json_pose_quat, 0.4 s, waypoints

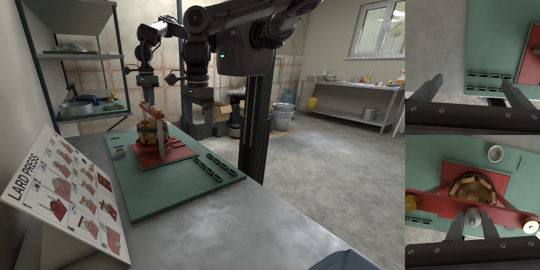R 554 -39 278, 0 0 -100, 29 -96 0, 31. L 505 331 265, 0 0 -100, 0 -100 0, 110. Base. Camera 785 830 451, -48 -80 -36, -86 51 0
{"right": {"position": [0.554, -0.039, 0.278], "rotation": [0.001, -0.989, -0.149, 0.002], "gripper": 0.031}, "left": {"position": [0.505, 0.331, 0.265], "rotation": [0.001, 1.000, 0.000, -0.001], "gripper": 0.110}, "base": [0.000, 0.000, 0.000]}

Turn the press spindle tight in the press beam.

{"right": {"position": [0.555, -0.038, 0.277], "rotation": [-0.001, -0.947, 0.322, -0.002], "gripper": 0.000}, "left": {"position": [0.505, 0.331, 0.264]}}
